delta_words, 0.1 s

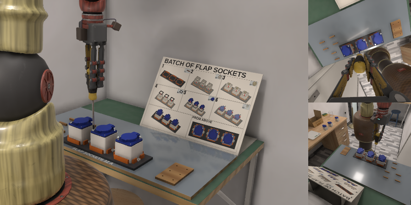R -178 303 1115, 0 100 0, 60 0 -80, 31. Camera 559, 1 31 95, 100 -5 0

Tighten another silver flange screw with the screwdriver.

R down 6 near 1 ccw 6 close 9
